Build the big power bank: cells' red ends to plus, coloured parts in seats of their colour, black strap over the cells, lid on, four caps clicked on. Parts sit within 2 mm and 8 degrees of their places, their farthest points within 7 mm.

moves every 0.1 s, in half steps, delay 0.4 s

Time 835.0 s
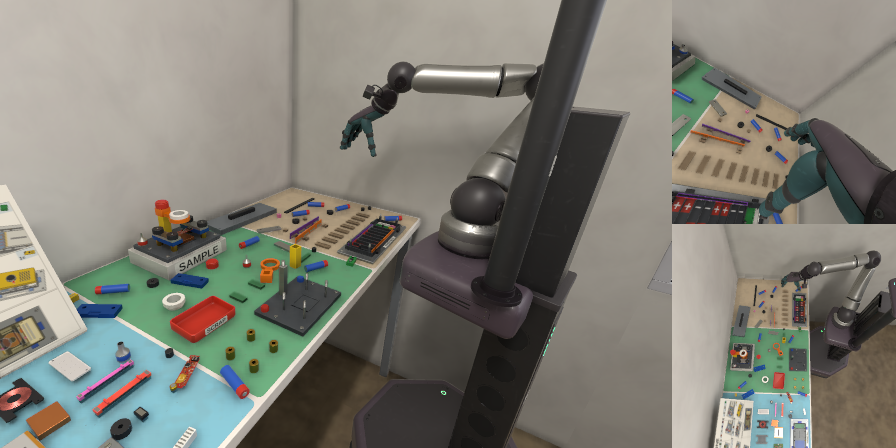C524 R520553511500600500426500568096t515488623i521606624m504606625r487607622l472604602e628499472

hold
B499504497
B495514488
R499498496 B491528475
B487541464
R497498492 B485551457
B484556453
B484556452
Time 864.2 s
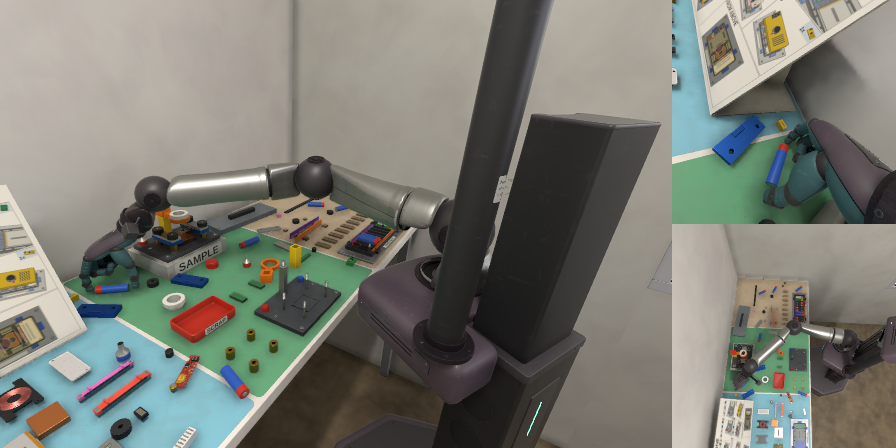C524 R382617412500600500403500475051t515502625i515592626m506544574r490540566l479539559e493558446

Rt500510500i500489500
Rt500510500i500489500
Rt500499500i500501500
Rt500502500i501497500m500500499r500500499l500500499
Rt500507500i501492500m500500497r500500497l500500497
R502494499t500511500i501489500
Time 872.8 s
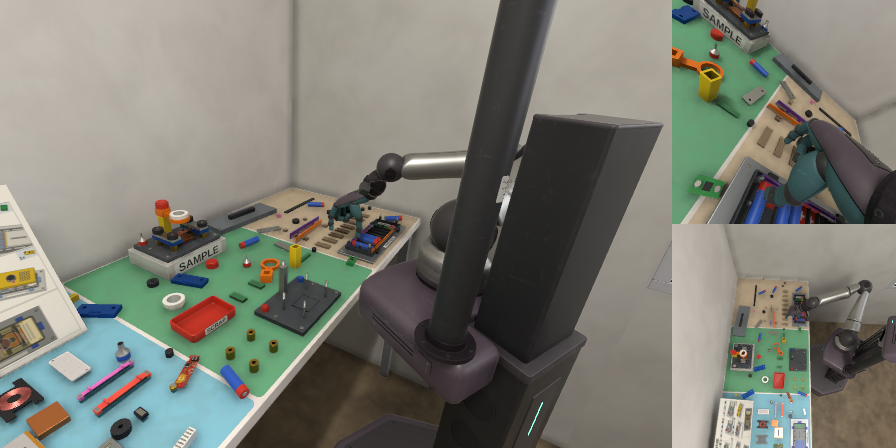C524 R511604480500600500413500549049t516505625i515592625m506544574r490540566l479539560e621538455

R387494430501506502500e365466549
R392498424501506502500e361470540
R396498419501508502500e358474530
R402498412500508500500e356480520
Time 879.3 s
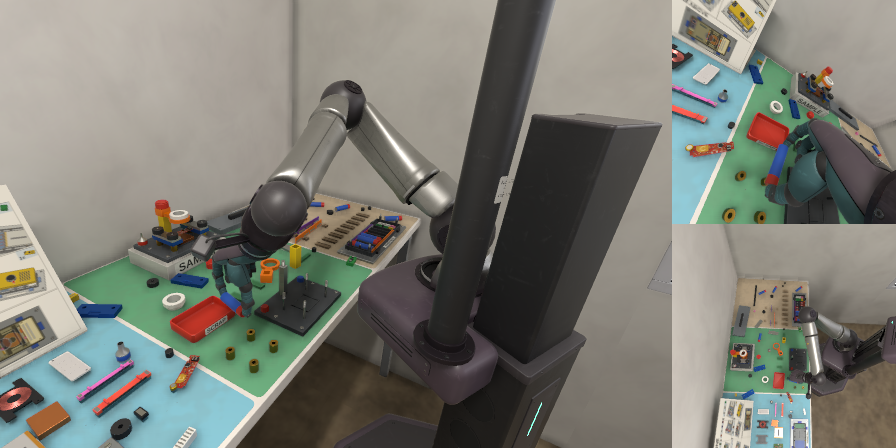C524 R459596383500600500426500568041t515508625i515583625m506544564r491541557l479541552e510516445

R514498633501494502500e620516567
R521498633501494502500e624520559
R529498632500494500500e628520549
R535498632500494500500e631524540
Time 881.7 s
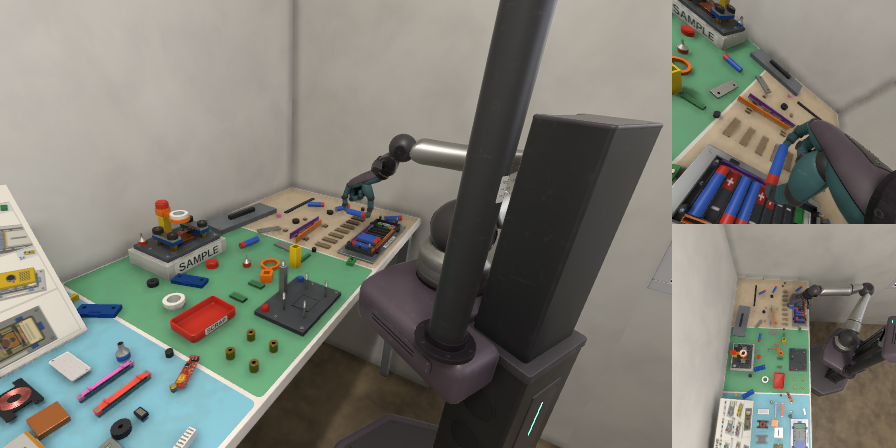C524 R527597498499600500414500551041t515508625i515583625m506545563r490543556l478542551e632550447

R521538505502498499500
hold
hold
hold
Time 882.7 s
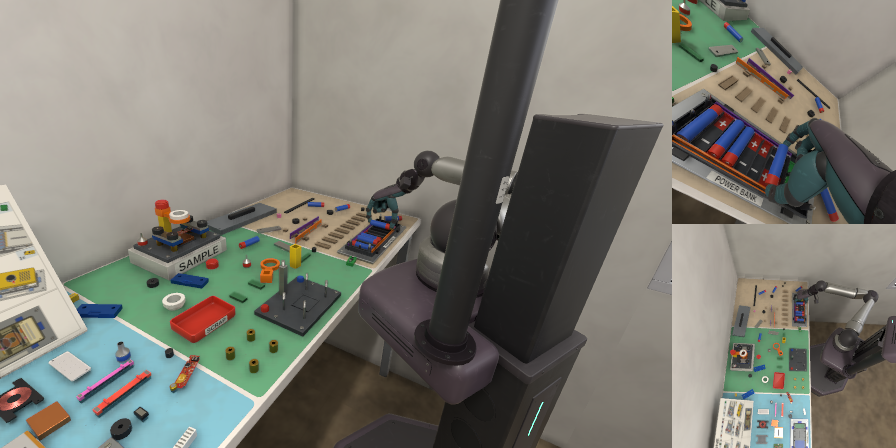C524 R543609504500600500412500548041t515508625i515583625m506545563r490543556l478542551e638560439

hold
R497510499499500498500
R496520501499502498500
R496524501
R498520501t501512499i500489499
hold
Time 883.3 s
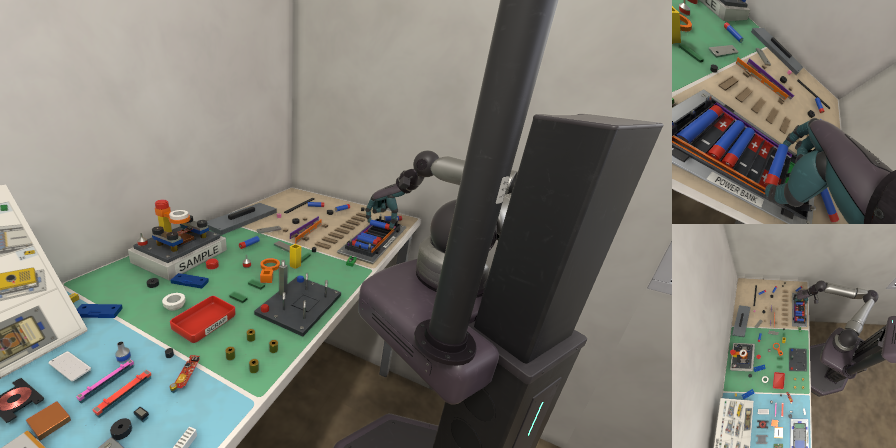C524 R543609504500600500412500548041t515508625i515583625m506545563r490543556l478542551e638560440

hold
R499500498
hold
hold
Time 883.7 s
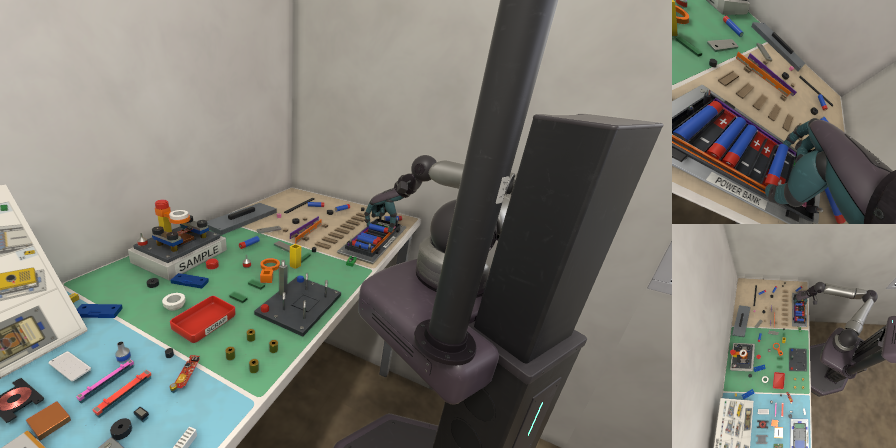C524 R542613505501600500413501549041t515508624i515583625m506545563r490543556l478542551e638561441

R499502498t501506500i501494500
R499500498t500501500i501500500
R496486501t500498500i500502500
R491472503501500502500t500496500i500504500e493494509
R471472515t500493500i500509500m500499503r500499502l500499501e484494525
R451482524t500493500i500507500m500499507r500496504l501497503e470496545
R443494529t500498500m500498507r500499505l500499504
R446500528m500500506r500499503l500499503
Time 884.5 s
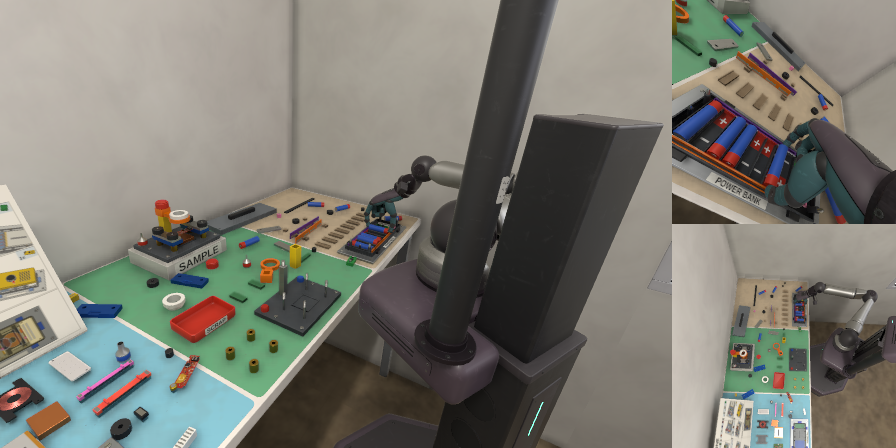C524 R542611505501600500413501549046t515505624i515585625m506545563r490543556l478542551e637560441

R466510517m500500505r500501504l501499505
R483516506
R496522499r500501503l501500504
R499522498r500500502
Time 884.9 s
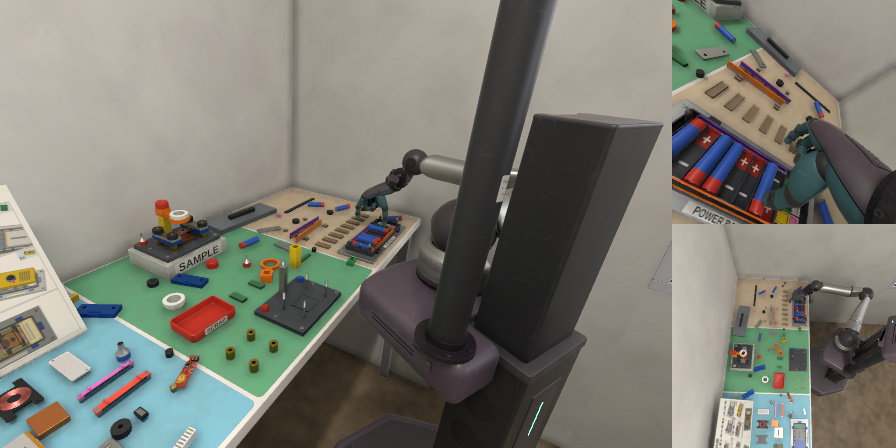C524 R533609510500600500413500548052t515500624i515592625m506543570r490541561l478540554e631559449

R499518498t500502500l500500501
Rr500499501
Rt500504501r500499501
hold
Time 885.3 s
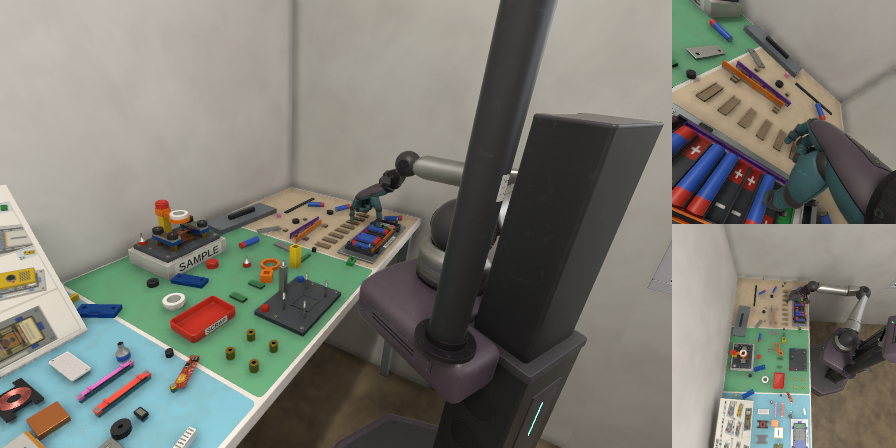C524 R531611511500600500413500549054t515499624i515592625m506543574r490542564l479539559e630559451

Rt501505501
R504512499t501506501
R504500499
R499486503503498503500t501507501e503508497
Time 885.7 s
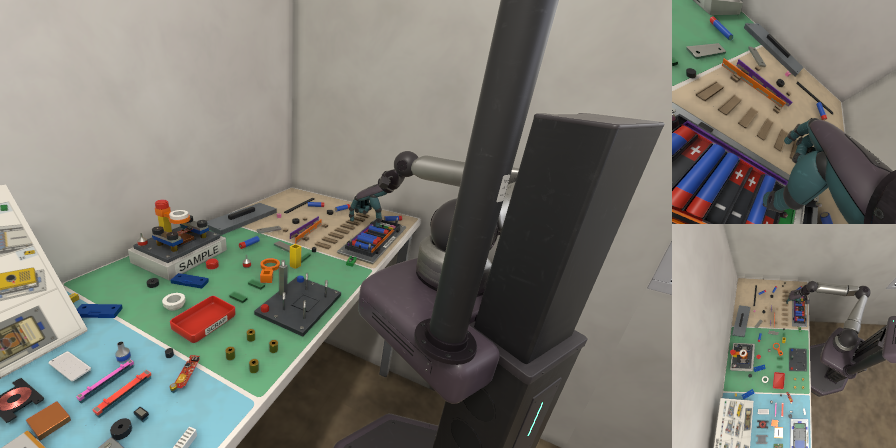C524 R530612511502600499413502549054t514498624i515592625m506543574r490540566l479539559e629558452

R481478524509490501500e482506519
R458474547512482498500t500502500e462504542
R436480570517476494500t500498500e436500564
R422488584519472493500t500497499e417504575
R416494592523470492500e408506574
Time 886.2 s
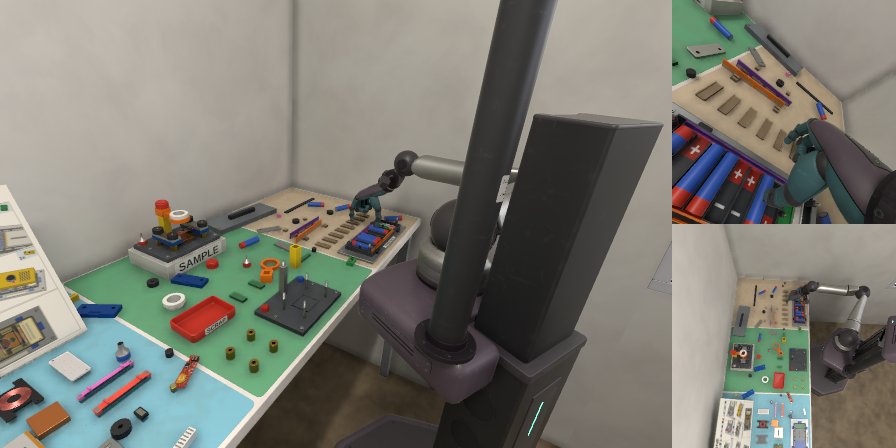C524 R530610512501600501412501547049t515504625i515592625m506543574r490540566l479539559e628559453

R415496595523468494500e402512570
R417498594524468496500e403516561
R417498594524468496500e397524557
R417500594525468497500e393524552
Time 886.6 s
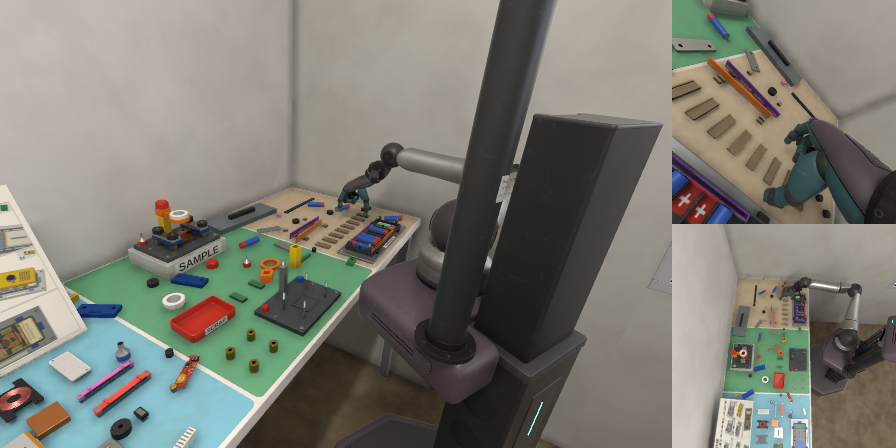C524 R518608527504599512405500532051t515502624i515592625m506543574r490540566l479539559e615559465

R416502592525468497500e392524541
R423506587523470500500e393524534
R432508578522474501500e401526525
R451514558517480500500
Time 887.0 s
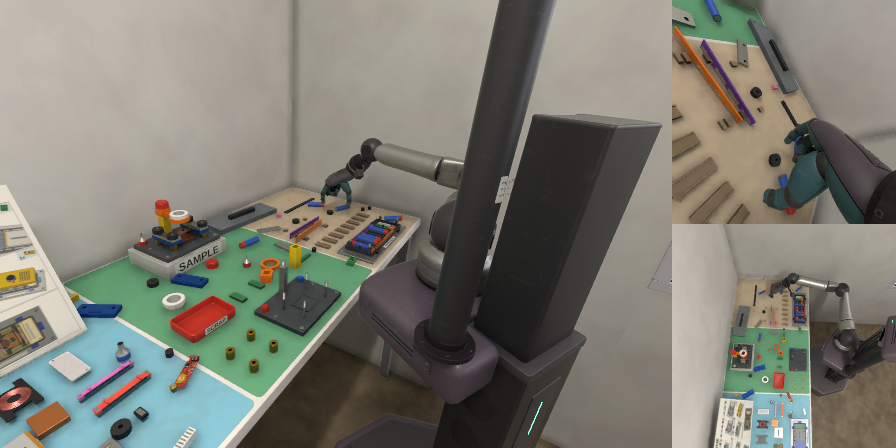C524 R503607545504597526401500513051t515502624i515592625m506543574r490540566l479539559e597563475

R467514538513486500500
R483510519
R494504506
hold
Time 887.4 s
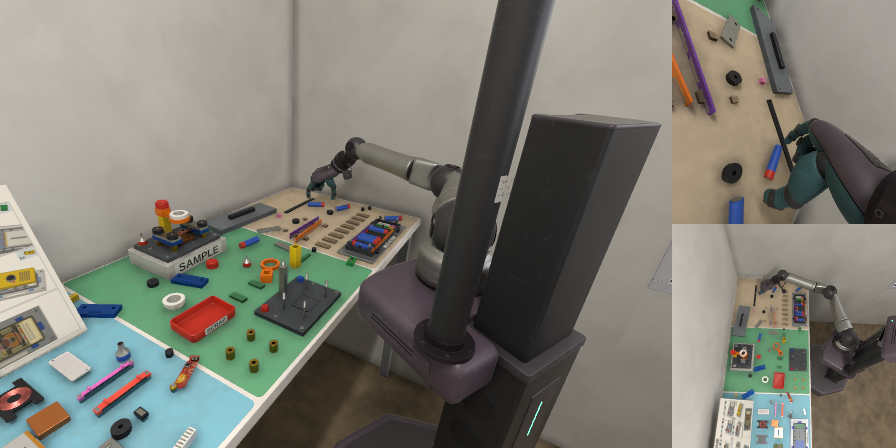C524 R490609559498593537400500496051t515502624i515592625m506543574r490540566l479539559e579567481

hold
R501514497503500501500
R502528499
R502536499
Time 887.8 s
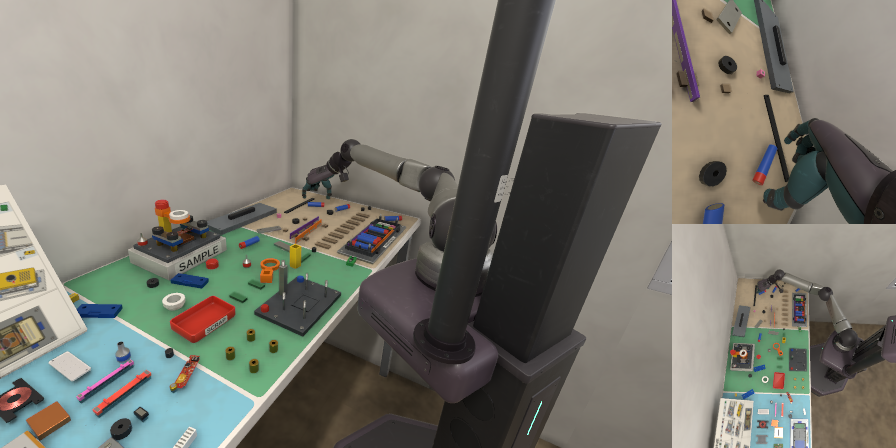C524 R488611562497592540400500493051t515502624i515592625m506543574r490540566l479539559e576568481

R500530500
hold
R501508497
hold
hold
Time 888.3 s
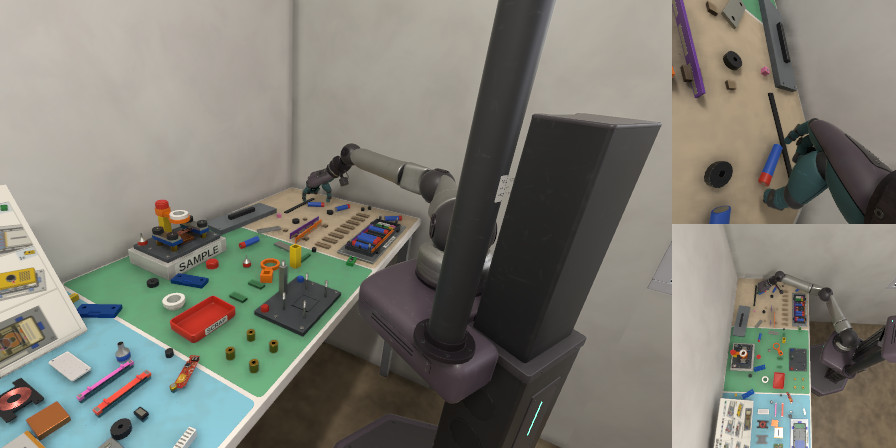C524 R488615562497591541400500493051t515502624i515592625m506543574r490540566l479539559e576571481

hold
Rt500508500i500494500
Rt500512500i500488500
Rt500507500i500489500
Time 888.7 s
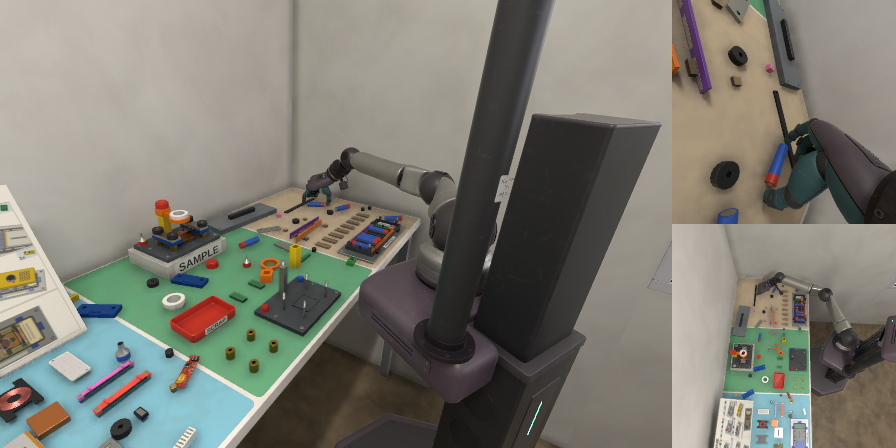C524 R488617562497591541400500493051t515502624i515592625m506543574r490540566l479539559e576571481

Rt500501500i500499500
Rt500505500i501496500
Rt500511500i501492500m500500497r500500497l500500498
R499494498t500513500i501488500l501500497
R501482497m500500497r500500497
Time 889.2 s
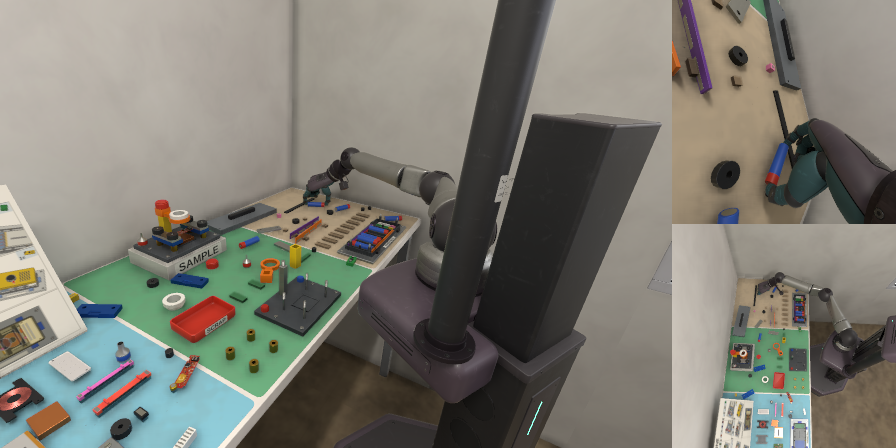C524 R488617562497591541400500493042t515508624i515585625m506543574r490540566l479539559e576571481

R504464494500504500500t501512499i501487499m500500497r500500497l501501497
R520446478500510500500m500500497r500500497e535472496
R541434460500516500500m500500497r500500497l500500498e566462489
R565442438500522500500t500513499m500500497r500500497l500500498e603460473
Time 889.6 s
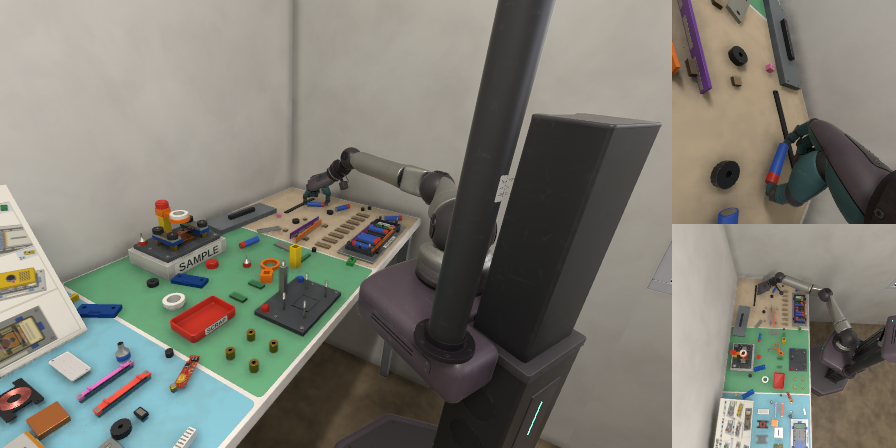C524 R488616562497591541400500493040t515510624i515585626m506543571r490540563l479539557e576571481

R582458421500524500500e622460460
R592478409498526501500m500500497r500501498l500501498e625460450
R596490406498526501500e621462441
R595496404498526501500e611466436
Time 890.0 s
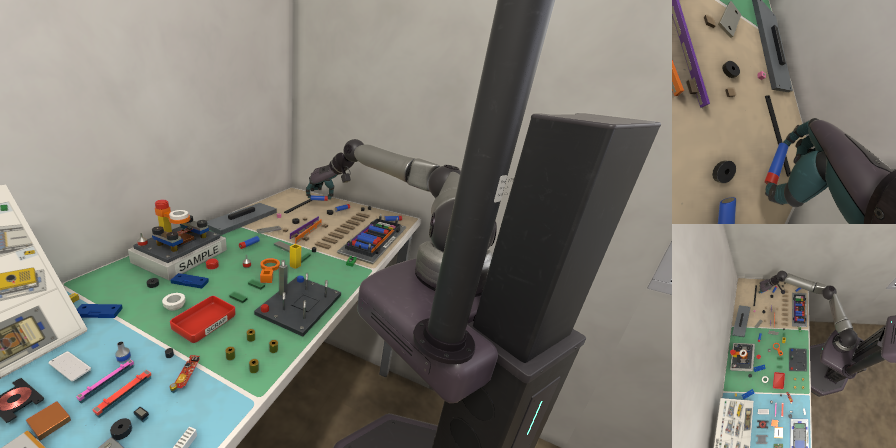C524 R494606557501591541400500502040t516509624i515584625m506544567r490540559l479540554e587564479

R595498404500526500500t501513499m500501498r499501499l500501499e603468431
R595500404499526498500e598468424
R596500406497526499500e590474420
R596500406497524499500m500501500r500501499e586474414
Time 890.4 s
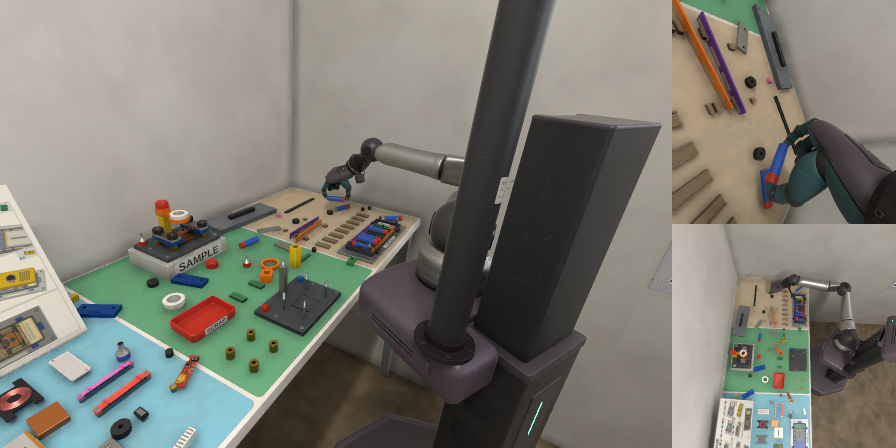C524 R511604541507591541402499518040t515510624i516584625m506544564r491541557l479540552e609558469

R594504408498524501500e580482409
R588510413500524500500e570488411
R576516423500522500500e558498419
R556520443499518498500e542502440
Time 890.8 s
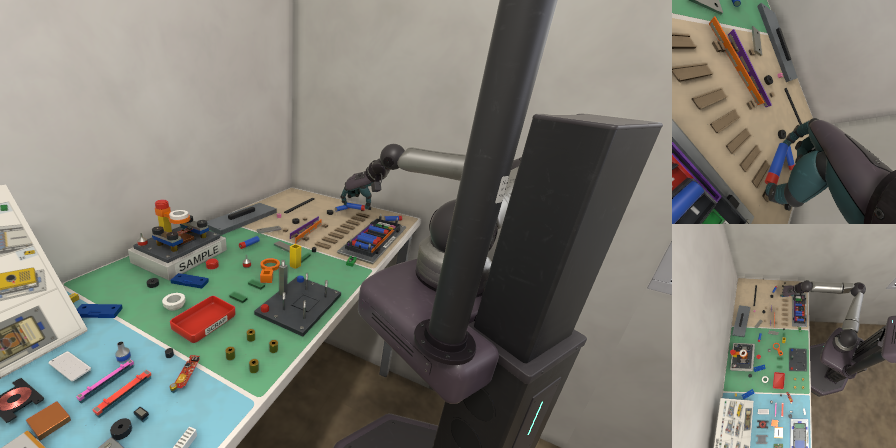C524 R528604524513591539406500533040t515510624i516584625m506545562r490542557l478541551e626553455

R536522464497512499500e525508463
R517518481
hold
R501502497
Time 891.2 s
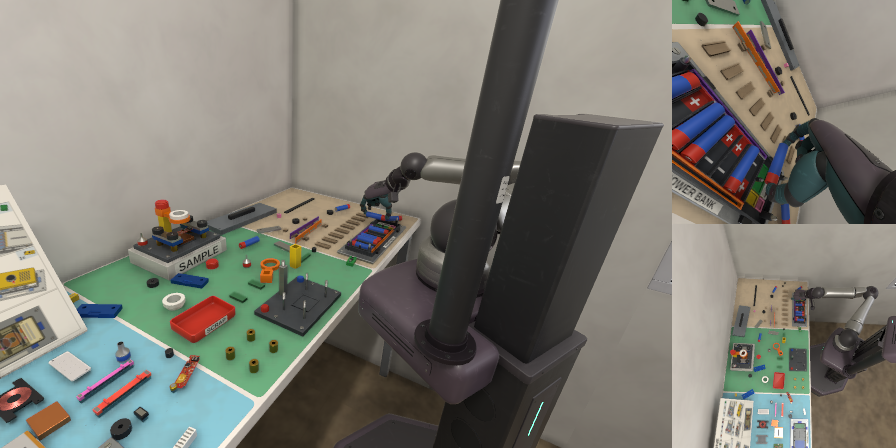C524 R543606511518591537411499545041t515509624i516584625m506545563r490542556l478541551e637552440

hold
hold
R500508500501502497500
R498518501
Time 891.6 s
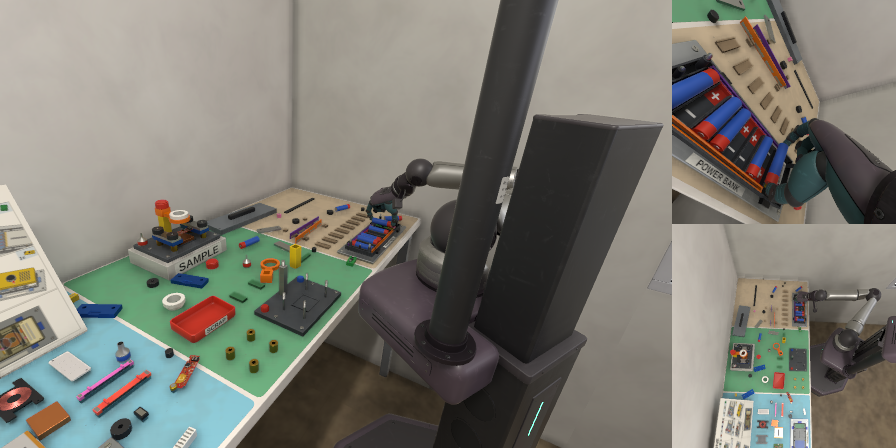C524 R545609508519591536412500548041t515510624i516584625m506545563r490542556l478541551e638553438

R498522501
R499520498
R499512498
R499506498
hold
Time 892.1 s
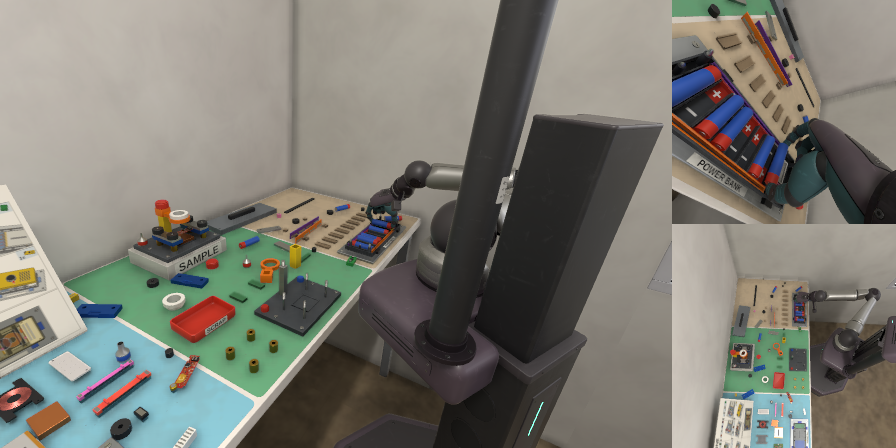C524 R545611509521591536412501548041t515510624i516584625m506545563r490542556l478541551e638554439

hold
R499502498t501506500i500494500
R499500498t500499500i500499500
R498486501495502504500t500498500i500502500
R492472507488502509500t500496500i500504500
R473470518481500513500t500493500i500508500m500499503r500499502l500499502e482490526
R451478530476500515500t500493500i500506500m500499506r500497503l500499504e467504550
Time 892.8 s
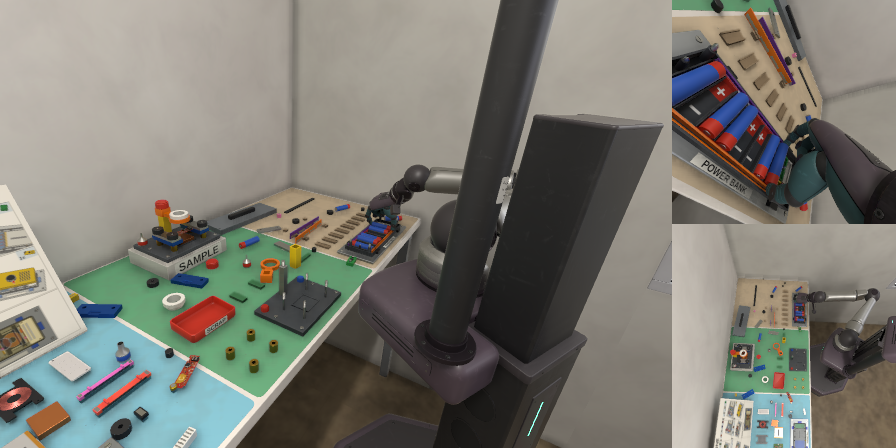C524 R545613509521591536412501548042t515508624i515585625m506545563r490542556l478541551e638554439

R443490536474500516500t500497500m500500506r500499506l500499503e459518562
R446498532475500513500m500500506r500499504l501499505
R465510521482500509500m500499505
R484518508m500499504r500500502l501499504
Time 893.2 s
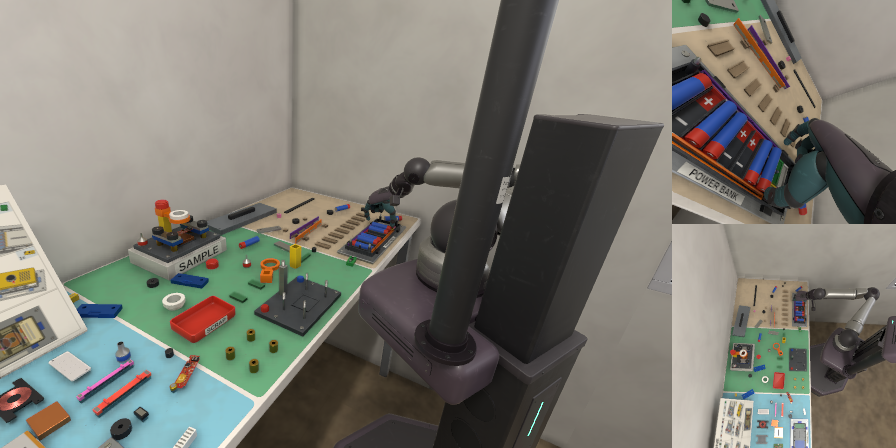C524 R541609511515595526413500549052t515502624i515592625m506544566r490541558l478540553e635553443

R496522501499500503500r500500502l500500502
R499522498r500500502
Rm500500501r500500502
Rt500503501r500500502
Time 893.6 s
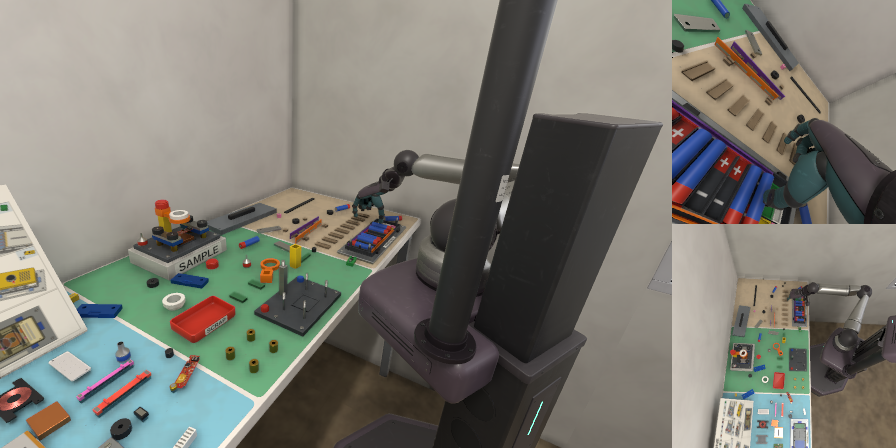C524 R533610516509599514413501549053t515500624i515592625m506543573r490540563l479539558e630556451

R504514499t500504501
hold
Rt501505501
R504510501t501504501i500498500
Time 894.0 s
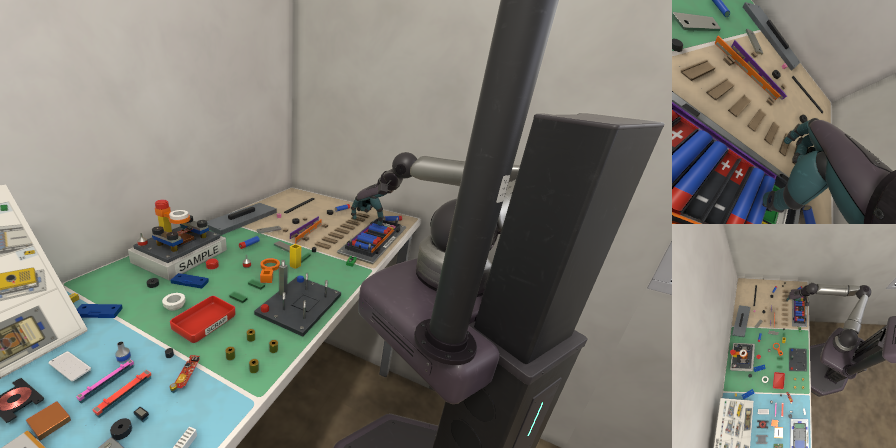C524 R533612515509599514413501549055t515498624i515592625m506543574r490540565l478539559e629556452

R504500501501500504500t501507501i500494501m500500499r500500499
R503488503501504504500t501511501i500490501m500500497r500500497l501500497
R499482509501514504500t501514501i500489501
R495478515501524504500t500499499i500505499m500500501r500500501l500500501e490486508
R489482521499534504500t500494499l500500502
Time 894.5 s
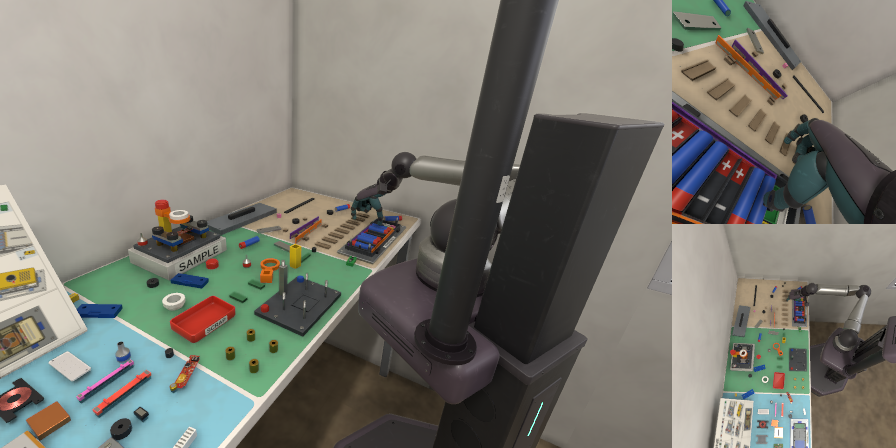C524 R533612515510599514413502549053t514499624i515591625m506543574r490540566l478539559e629555452

R487486528499540503500
R484490533499544503500m500500501l500500501
R483492534499546503500t500499500e463480533
R483494534499546503500e463484533
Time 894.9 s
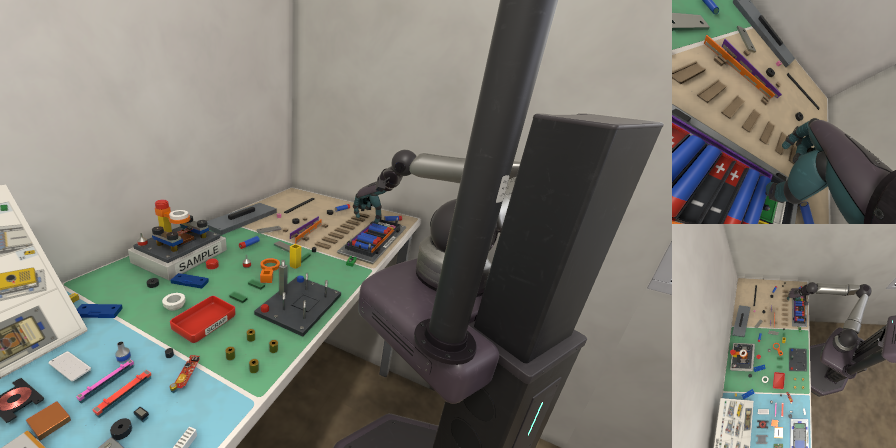C524 R533609517510599513418501557043t515507625i515586626m506543573r490540564l479539558e628553453

R483494534499546503500e459488534
R483496536499546503500e457490535
R483496536499546504500
R485496535499546504500
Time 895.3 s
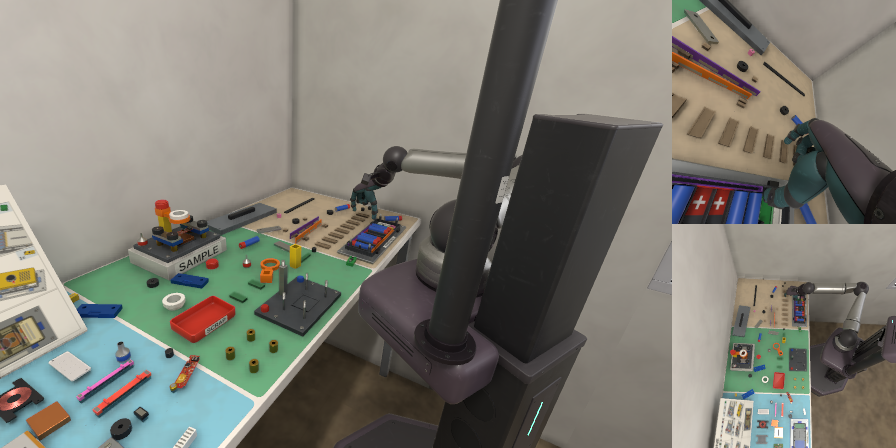C524 R530608523511599508436500577050t515502624i515591625m506543574r490540566l478539560e621549458

R484496533499544503500
R484498533499544503500e447496534
R483498534501544502500e446498532
R484498533501546504500e447500530
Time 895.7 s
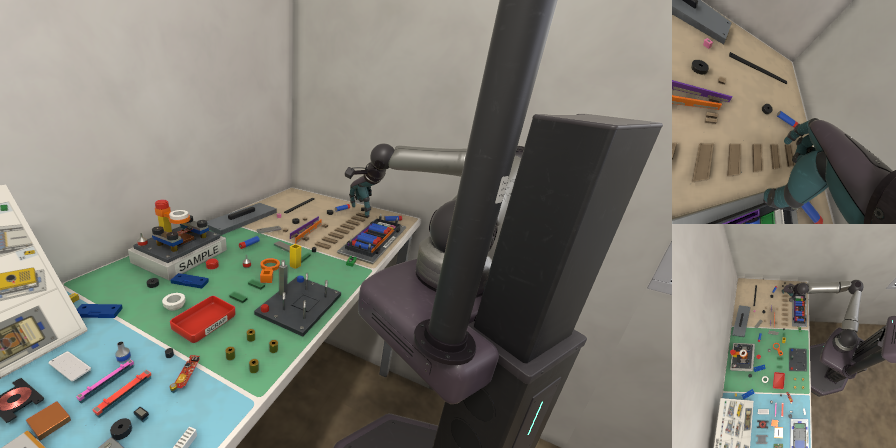C524 R527607530510599504460500592050t515502624i515591625m506543574r490540566l478539560e613547464

R484498533501546504500e443498529
R485498535501546504500e441504530
R485498535501546504500
R484500533501546504500
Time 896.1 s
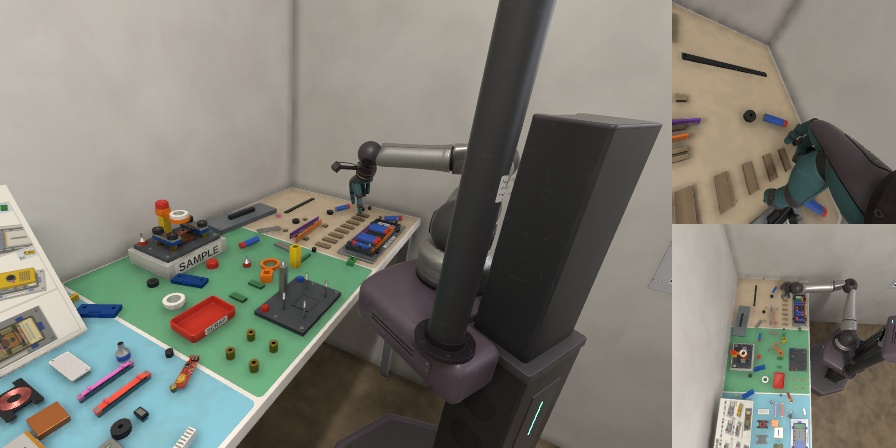C524 R524607536509600501487501599050t515502624i515591625m506543574r490540566l478539560e604546470

R484500533501544504500
R484500533501544504500
R484500533501544504500e432512523
R484500533503546503500e429518522
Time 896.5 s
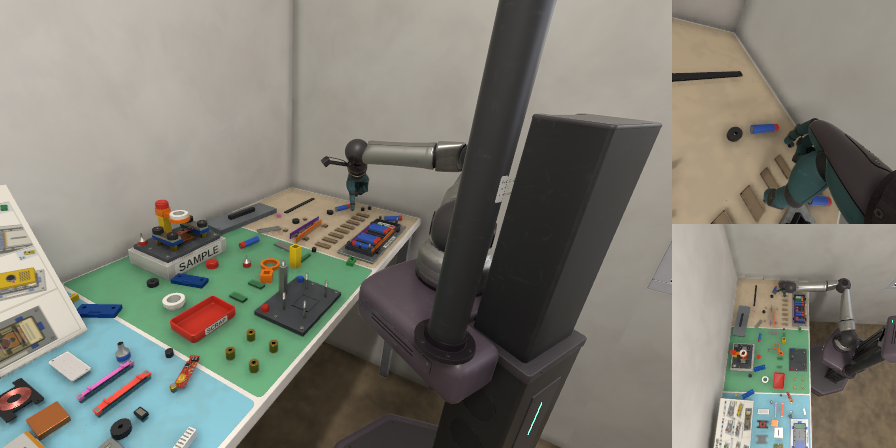C524 R521607542506600499515500599050t515502624i515591625m506543574r490540566l478539560e594547475

R484502533503546503500
R484502533503546503500
R484504531503544501500
R485504529503542501500
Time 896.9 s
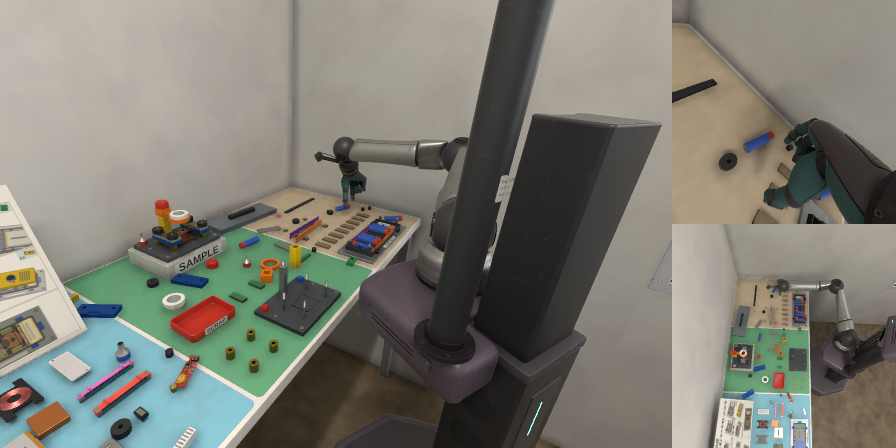C524 R518607549503600498541501591050t515502624i515591625m506543574r490540566l478539560e582548479

R488506526503538501500
R492508518503530501500
R495508510503520501500
R499506503
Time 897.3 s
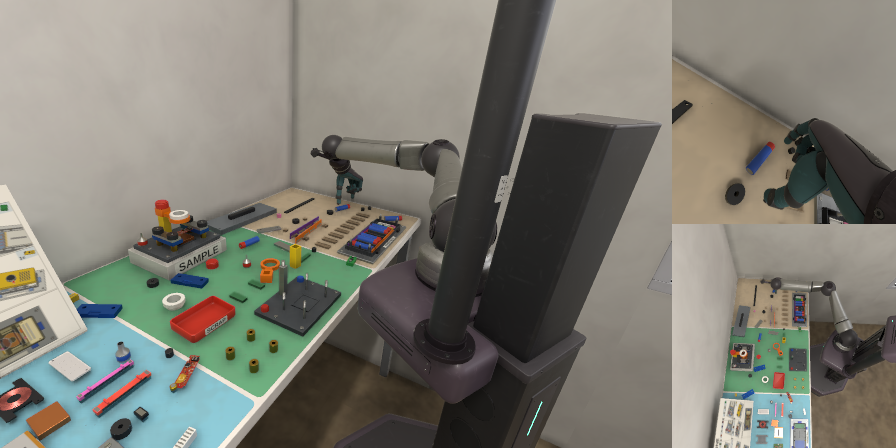C524 R515608555501600499565500576050t515502624i515591625m506543574r490540566l478539560e569550481

hold
hold
hold
R500514500501500502500e499516503
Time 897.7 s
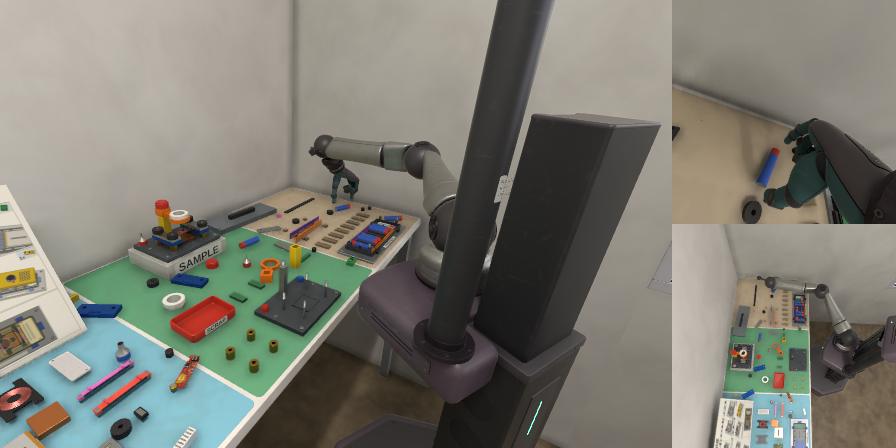C524 R514610558500600500577500564050t515502624i515591625m506543574r490540566l478539560e562552482

R500528500501502502500e497526503
R502536499
R502530499
R501518497
hold
